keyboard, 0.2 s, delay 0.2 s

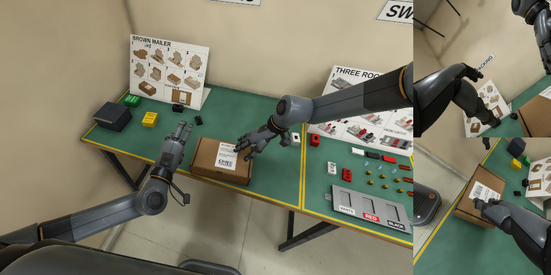R 205 578 374, 33 93 -17, -83 38 40, 43, tips 71 87 86, 33 144 96, 6 150 105, -22 147 93. L -76 515 387, 18 51 84, -21 86 -47, 96, tips 17 11 122, 29 -104 124, 6 -106 125, -13 -40 66. Base. Head 10 52. Camera 1514, 0 79 62, 100 0 0

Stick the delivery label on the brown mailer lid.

R> z2 L> a1
